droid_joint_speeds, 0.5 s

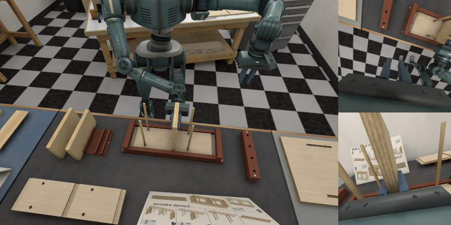R joints 44 -5 -81 61 -46 -77 102, 601 37 155, 98 -20 -5, -20 -98 -1, 18. L joints 104 56 -97 88 -82 95 -156, 500 330 320, 0 0 -100, -14 -99 0, 20. Torso joints 481. Base. Camera 1006 -34 803, -60 6 -80, 9 100 1

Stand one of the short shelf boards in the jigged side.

[-0.02, -0.04, -0.04, -0.15, -0.08, 0.02, 0.12, 1.00, 0.00, 0.00, 0.00, -0.01, 0.00, 0.00, 0.00, 0.82, 0.000, -0.001, -0.001, 0.001]
